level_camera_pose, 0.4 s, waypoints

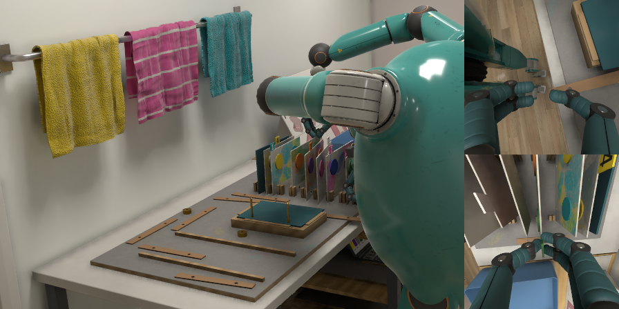R 221 498 2019, -7 100 5, -84 -9 54, 0, tips 0 -6 144, 12 7 146, -12 7 146. L 286 592 1634, -19 88 -43, -66 21 72, 20, tips 0 19 128, 12 -18 129, -12 -18 129. Base. Camera 655, -2 26 97, 100 7 0
R555625755493600505416491554000t500500500i500500500m500500500 L572648658481588457434521572020t500500500i500500500m500500500 B500500500

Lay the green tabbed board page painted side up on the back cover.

R555607755t500521488i500482491m500482490 L552638658475594478474515595027t500503501i500497501m500497501
